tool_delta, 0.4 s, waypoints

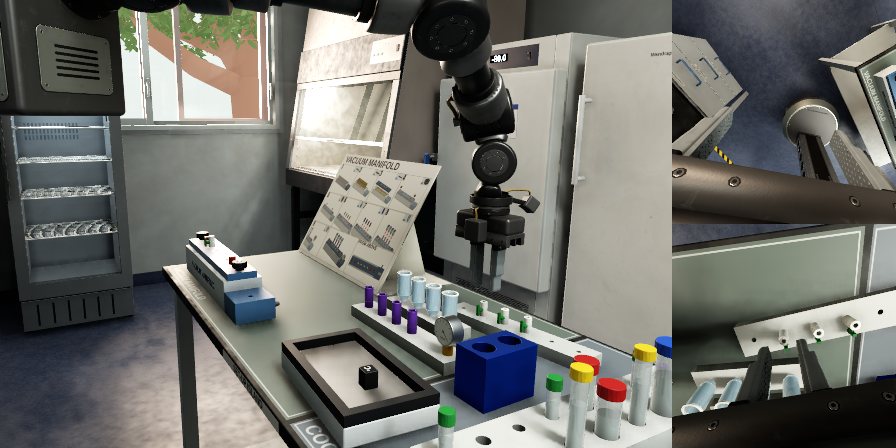R 262 279 884, 0 100 0, 57 0 -82, 29. L -721 -90 1264, 0 100 0, 96 0 -29, 110. Base. Camera 362, 0 20 98, 100 0 0

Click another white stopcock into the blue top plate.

R501499546500501500500 L500500500 B500500500
